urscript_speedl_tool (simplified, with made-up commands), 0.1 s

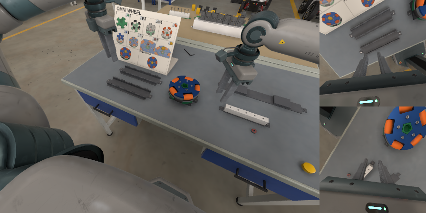R 262 413 373, 0 100 1, -8 -1 100, 39. L -218 341 544, 0 100 0, 71 0 -70, 35. Base. Camera 524, 0 80 60, 100 0 0

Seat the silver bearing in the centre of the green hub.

right: speedl(in_tool([-0.185, -0.165, 0.060, 0.00, 0.00, 0.00]), a=5)
right: rq_move(176)
left: speedl(in_tool([0.000, 0.000, 0.000, 0.00, 0.00, 0.00]), a=5)
left: rq_move(186)
set_base([0.000, 0.000, 0.00])
